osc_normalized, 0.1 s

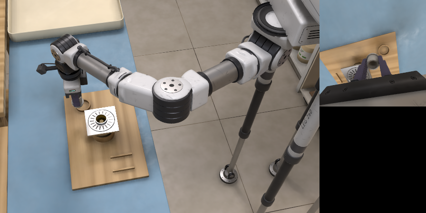R 804 -89 122, 1 0 -100, 0 -100 0, 31. Base. Camera 705 743 1156, -12 -59 -80, -98 18 2

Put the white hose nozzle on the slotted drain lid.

[-0.080, 0.087, 0.035, 0.000, 0.000, 0.000, 1.00, 0.000, 0.000, 0.000]
